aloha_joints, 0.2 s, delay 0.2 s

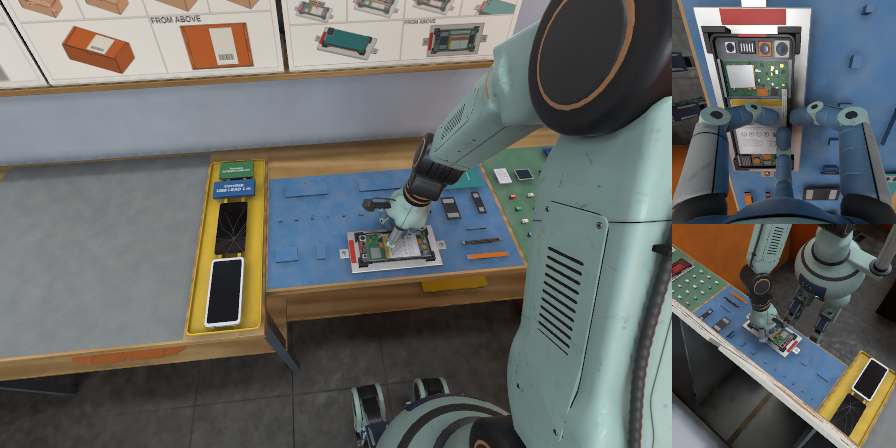R joints 2 25 119 22 28 9, 399 32 846, 0 17 -99, 87 -49 -8, 15, tips 0 -15 132, 14 8 133, -13 7 132. Torso joints 255. Base. Camera 42 203 1488, 53 -6 -85, -10 -99 0
[0.026, 0.441, 2.085, 0.382, 0.493, 0.159, 0.10, 0.000, -0.015, 0.132, 0.014, 0.008, 0.133, -0.013, 0.007, 0.132, 0.255, 0.000, 0.000, 0.000]

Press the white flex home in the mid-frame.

[0.026, 0.462, 2.084, 0.399, 0.474, 0.141, 0.11, 0.000, -0.015, 0.132, 0.013, 0.008, 0.133, -0.013, 0.007, 0.133, 0.254, 0.000, 0.000, 0.000]
